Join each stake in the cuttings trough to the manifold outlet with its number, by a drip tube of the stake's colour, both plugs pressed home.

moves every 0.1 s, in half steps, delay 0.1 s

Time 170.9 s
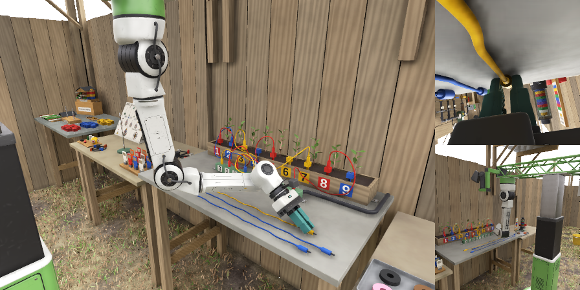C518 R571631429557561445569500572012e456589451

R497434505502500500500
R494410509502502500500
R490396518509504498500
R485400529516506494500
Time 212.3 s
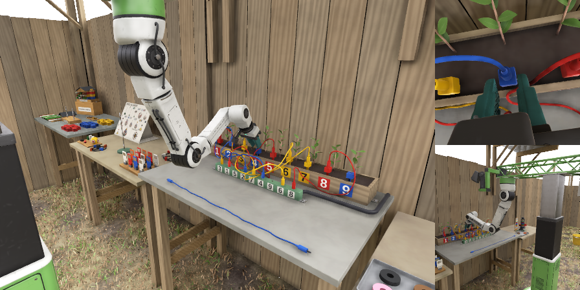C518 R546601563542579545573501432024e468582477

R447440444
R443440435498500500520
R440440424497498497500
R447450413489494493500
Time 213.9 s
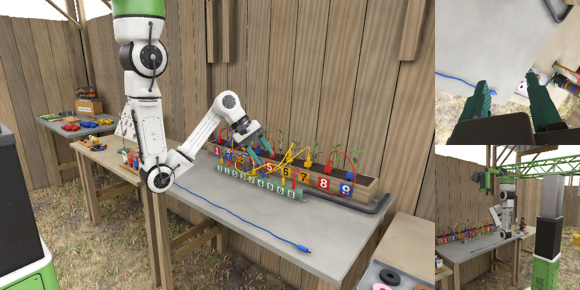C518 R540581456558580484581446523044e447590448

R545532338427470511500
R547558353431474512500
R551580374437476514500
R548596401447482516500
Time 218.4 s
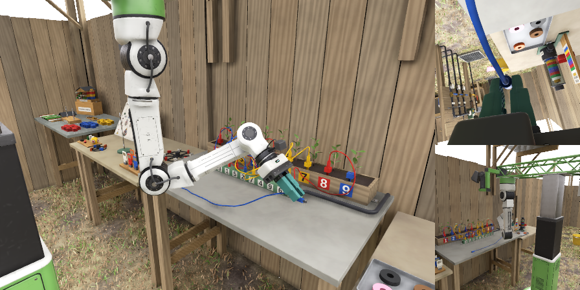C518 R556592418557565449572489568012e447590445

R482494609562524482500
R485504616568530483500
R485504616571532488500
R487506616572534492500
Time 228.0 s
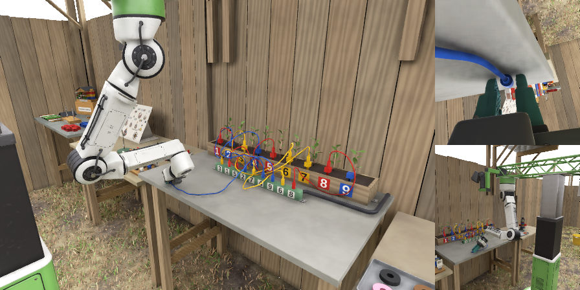C518 R440631526461561569413500450021e396575437

hold
R500498500
hold
hold
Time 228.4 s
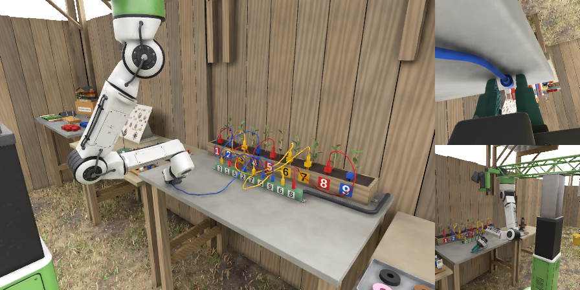C518 R440631526461561569413500450021e396575437

hold
hold
hold
R500494500
R500484498
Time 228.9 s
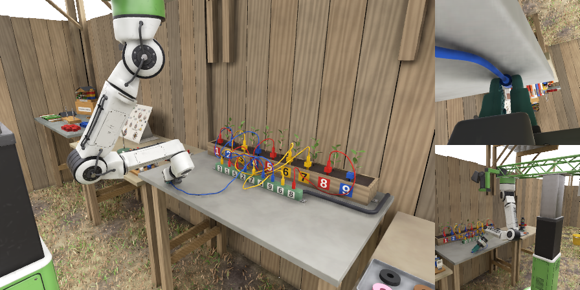C518 R440631526461561569413500451012e396575437

R505462497
R514438495
R534414496500498498500
R558400499501496494500
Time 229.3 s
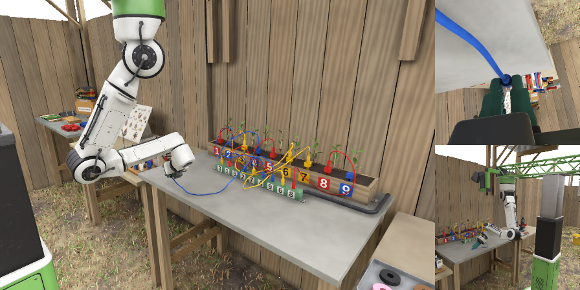C518 R442621525461562569413500450012e396575436

R589394507502496490500
R616392513504494484500
R645394514505492479500
R664398510505488472500
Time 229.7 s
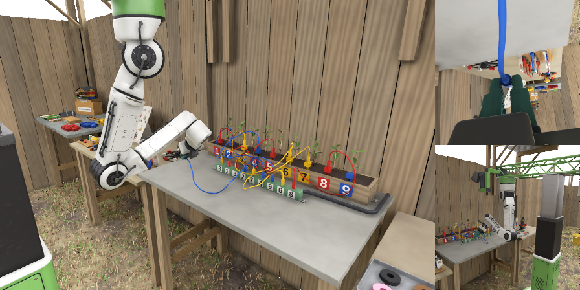C518 R463599527465564568415509447012e410583442

R678412503504486464500
R686430497504484458500
R691456494505482454500
R691480492504478450500
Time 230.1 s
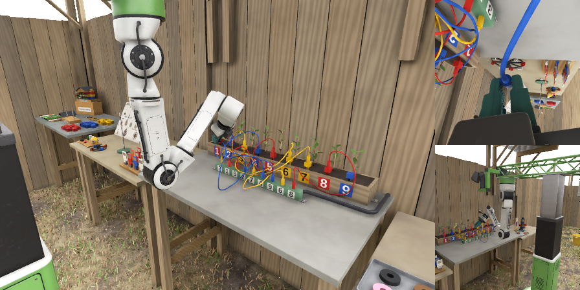C518 R501582527475570567428532439012e449589452

R690496490500478449500
R688502487498478448500e619462502
R679504475496476448500
R666506459494474447500
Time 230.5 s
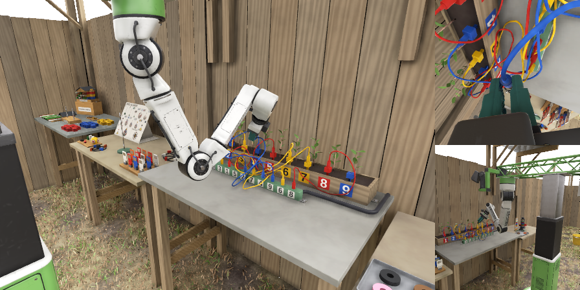C518 R540581524491577563455554429012e478583455

R645506442492474449500
R629506424488474448500
R616506408485474449500e540478462
R610506401485472451500
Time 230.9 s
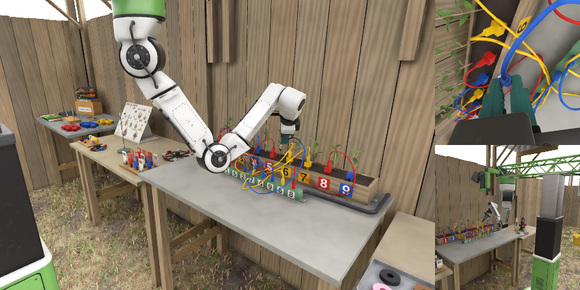C518 R570581511508581558491558419012e494576452

R607506398482472453500
R601506403480472454500
R594506407478474456500
R588504416478474456500
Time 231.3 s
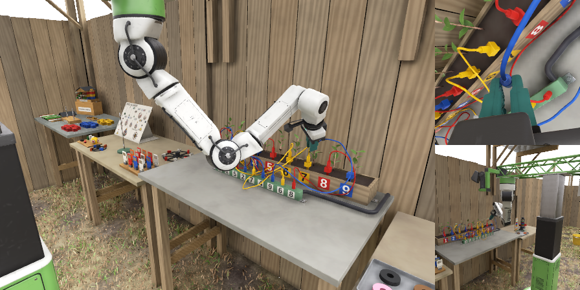C518 R592582490524583550526544414012e502570443

R578502430477474460500e520480466
R572504449476476463500e521478472
R568508475476480470500
R567512504481482475500
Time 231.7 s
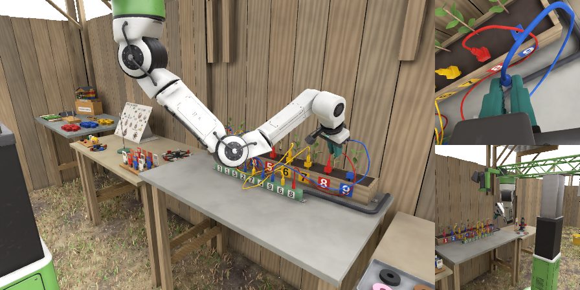C518 R611583476540582541553516417012e508564436

R562524523484486480500
R555536536487490485500
R549544547493494488500
R544546549496496493500
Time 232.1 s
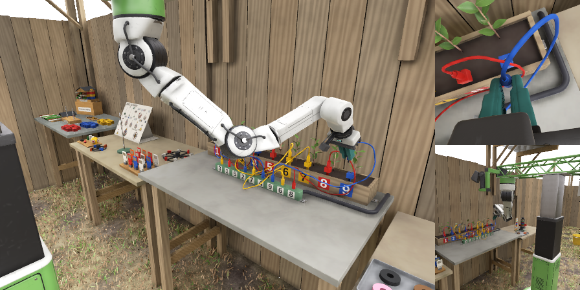C518 R622588480545581537560503420012e513559439

R533546543
R525540533
R514530520
R504518511
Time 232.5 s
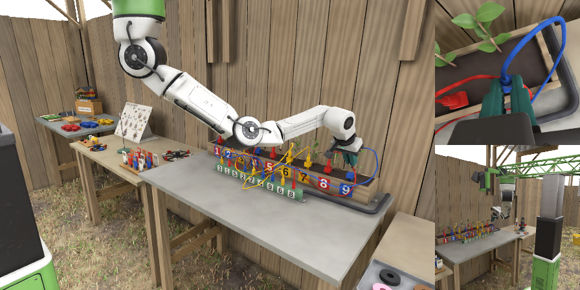C518 R629597488546581537561500421012e519554446

R499508504
hold
hold
hold
R498502500500500498500
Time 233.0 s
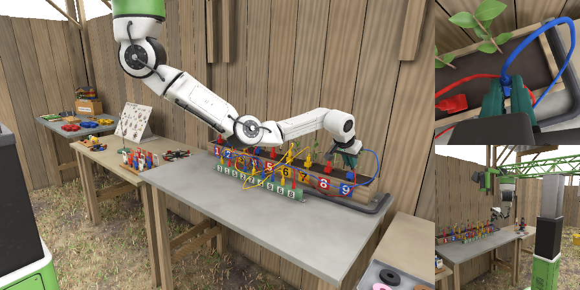C518 R629599488547581537561501421012e519553447

R496504499501500496500
R497508497
R497510497500500498500
R499512498
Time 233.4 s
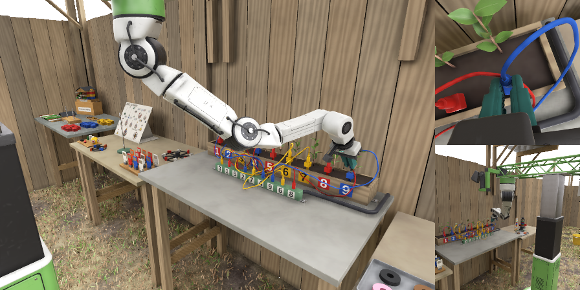C518 R629600488548580537561500421012e518555447

R500512498
R500514500
R498514500
R498514500
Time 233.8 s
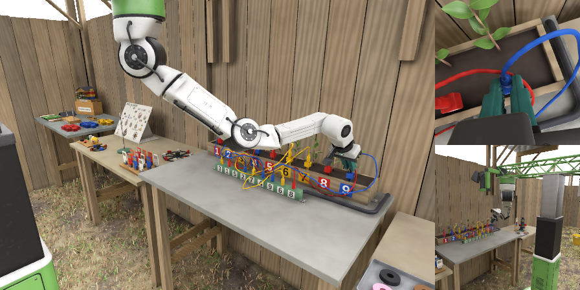C518 R629602488549579537561499421012e517556447

R498512500
hold
hold
R498520500
R498532500499500504500
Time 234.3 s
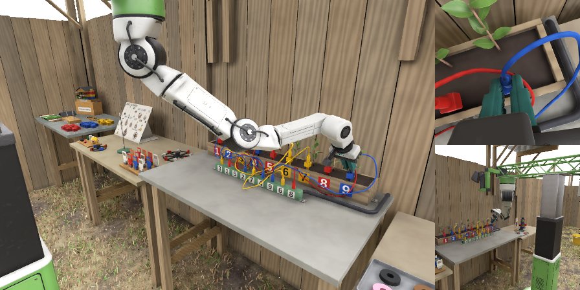C518 R629603488549579538561499421012e517556447

R499538498
R497542497497500505500
R492544498494502507500
R488544497
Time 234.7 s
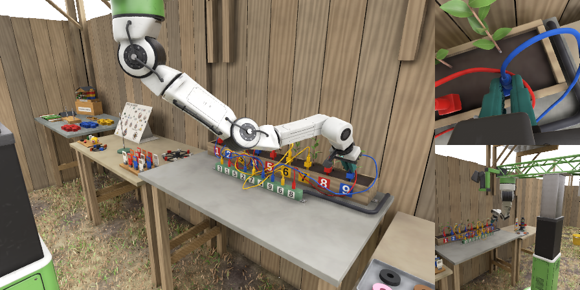C518 R629604488550577539562500422012e517556447

R492546498
R495546497
hold
R490540498
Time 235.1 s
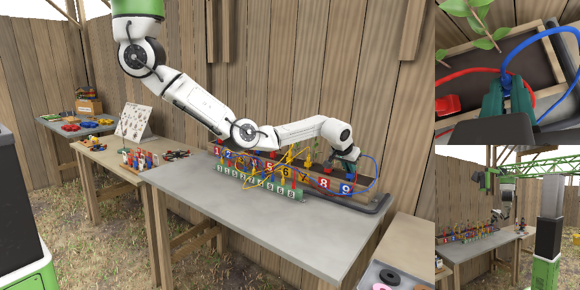C518 R629604488550577539562500421012e517556447

R490522498494502507500
R493504496
R495500497496500507500
hold
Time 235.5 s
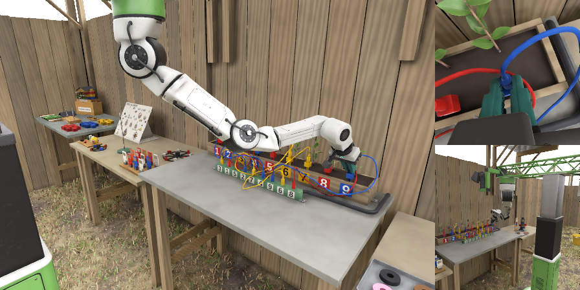C518 R629604488549579538561500421012e517556447

hold
R498498500500500500500
R498494500
R498486500
R498478500500500500500
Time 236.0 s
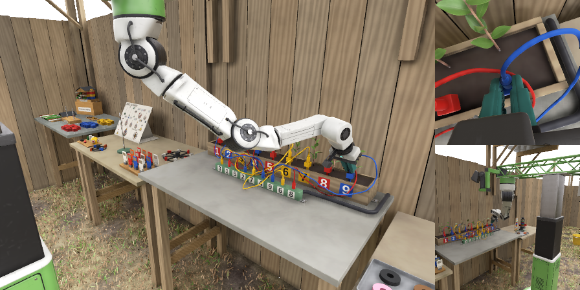C518 R629604488549579537561500421012e517556447

R498470500
R498462500e499500485
R500464500
R498490500
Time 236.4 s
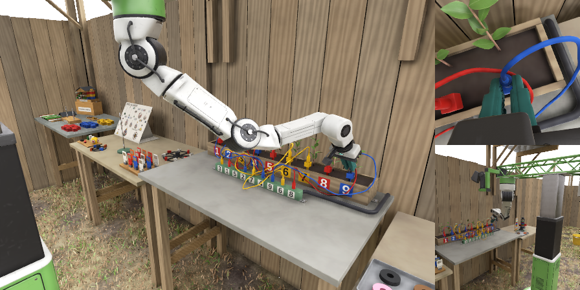C518 R629599488549579537561499421012e517556446

R500498500
hold
hold
hold
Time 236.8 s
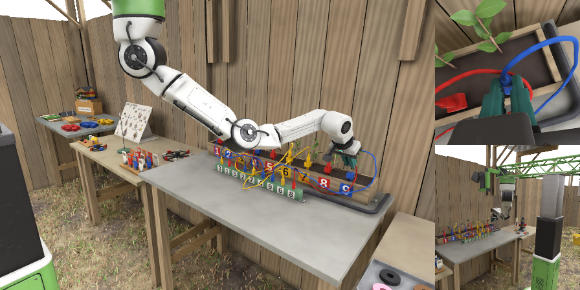C518 R629599488549579537561500421012e517556446

R492496498
R481494495
R455490489
R434484484
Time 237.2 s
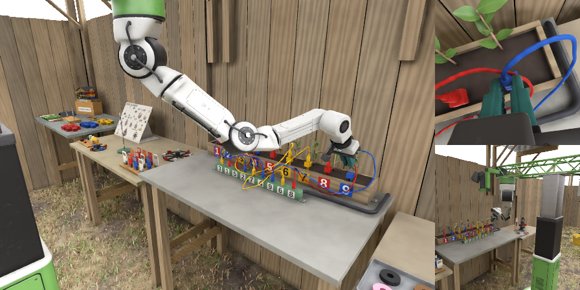C518 R624597487549579537561500421012e513560444

R420478481
R414476480
R412476479
R418478481
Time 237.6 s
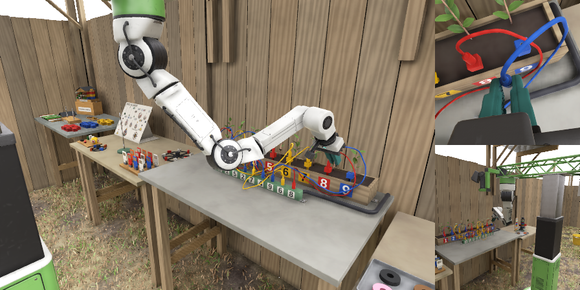C518 R609593483549578537561499421012e503569440

R438484483
R461490491
R488496497
R514504503
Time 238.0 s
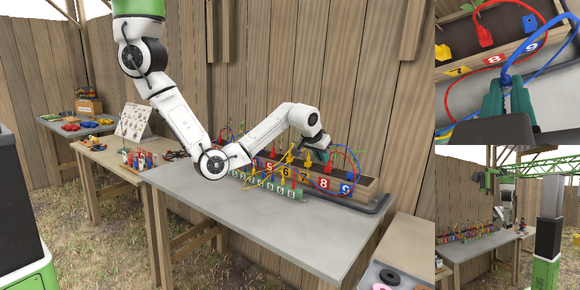C518 R598590480549579537561500421012e493576440

R539510509
R556514513e544470496
R566516516
R572518515
